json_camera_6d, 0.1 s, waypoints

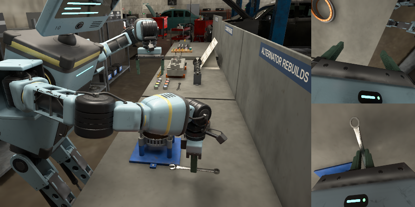R 132 219 776, 3 93 38, -21 38 -90, 12. L -26 -159 1139, 2 93 38, -99 -3 12, 110. Base. Camera 1397, -2 -92 -38
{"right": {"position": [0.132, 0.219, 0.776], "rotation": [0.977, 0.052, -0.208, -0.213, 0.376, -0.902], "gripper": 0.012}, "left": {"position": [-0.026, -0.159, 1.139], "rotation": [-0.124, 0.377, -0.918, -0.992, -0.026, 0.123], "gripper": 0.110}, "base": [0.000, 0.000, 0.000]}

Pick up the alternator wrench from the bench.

{"right": {"position": [0.110, 0.141, 0.755], "rotation": [0.824, 0.200, -0.531, -0.567, 0.325, -0.757], "gripper": 0.000}, "left": {"position": [-0.027, -0.159, 1.139], "rotation": [-0.115, 0.370, -0.922, -0.993, -0.022, 0.115], "gripper": 0.110}, "base": [0.000, 0.000, 0.000]}
